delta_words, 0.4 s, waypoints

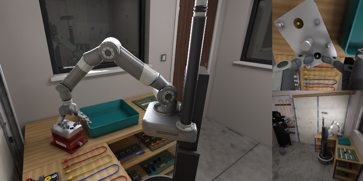R -435 600 893, 0 100 0, 85 0 53, 22, tips 0 -24 158, 30 121 161, 0 21 160, -30 120 161. Base. Camera 753, 0 35 94, 100 0 0

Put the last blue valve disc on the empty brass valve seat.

R right 1 up 81 close 1t500501500i500504496m500500500r500504496 B500500500
